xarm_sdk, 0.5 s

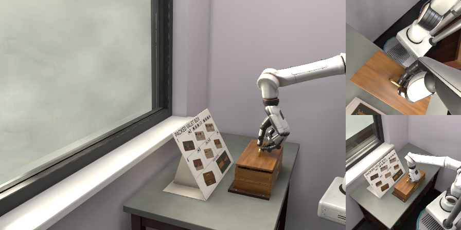R 447 150 164, 47 10 -87, -85 -20 -48, 4, tips 21 53 176, 33 79 178, 9 79 178, -15 61 79, -31 60 72. Base. Camera -90 1534 703, 58 -77 -27, -80 -60 1
arm.set_servo_cartesian([446.9, 150.1, 163.7, -151.0, -0.4, -76.9])
arm.set_gripper_position(26)
arm.move_thumb(21.0, 53.4, 176.0)
arm.move_index(33.3, 79.1, 177.8)
arm.move_middle(8.5, 78.6, 178.3)
arm.move_ring(-14.8, 61.2, 79.3)
arm.move_little(-31.5, 59.6, 72.3)
base.move(0.0, 0.0, 0.0)

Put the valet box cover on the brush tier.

arm.set_servo_cartesian([446.3, 149.8, 154.1, -150.9, -0.5, -77.0])
arm.set_gripper_position(0)
arm.move_thumb(22.0, 72.2, 169.0)
arm.move_index(31.2, 68.9, 173.7)
arm.move_middle(8.5, 67.4, 172.2)
arm.move_ring(-15.1, 61.7, 78.9)
arm.move_little(-30.8, 59.5, 72.3)
